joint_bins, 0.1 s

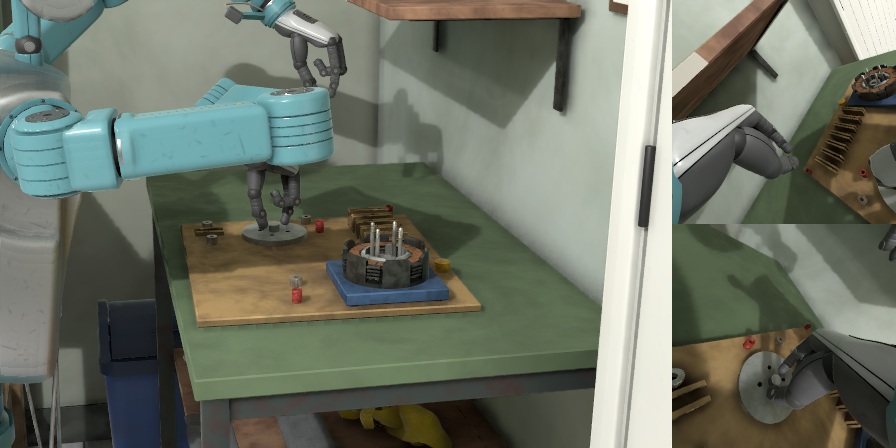R joints 114 24 -96 119 57 -80 87, 514 -20 42, 0 0 -100, 97 23 0, 14, tips 15 26 124, 15 68 126, 6 43 74. L joints 147 25 -113 89 -70 42 -159, 622 26 236, 13 -12 -98, -74 65 -18, 1, tips 16 -35 124, 16 -59 125, 7 -43 74. Torso joints 138. Base. Camera -154 -1614 561, 42 86 -29, 90 -44 1

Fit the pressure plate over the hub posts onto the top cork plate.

127 128 128 128 127 128 128 38 128 128 128 128 128 128 128 128 128 128 128 128 128 128 128 128 4 128 128 128 128 128 128 128 128 128 128 128 128 128
